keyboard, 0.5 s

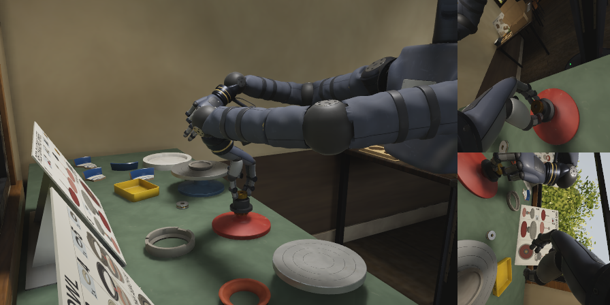R -114 226 1133, -66 75 5, -16 -7 -98, 44, tips 15 17 124, 24 76 125, 6 76 125, -10 41 65, -22 39 59. L 34 336 919, 0 100 0, -70 -1 -72, 26, tips 15 -24 124, 24 -64 126, 6 -64 126, -10 -40 66, -21 -39 60. Base. Camera 434, 0 24 97, 100 0 0

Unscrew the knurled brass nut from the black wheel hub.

R> x1 L> q43 x18 thumb 2 -17 -5 index -1 5 -2 middle -1 6 -3 ring 0 0 -4 little 1 0 -3
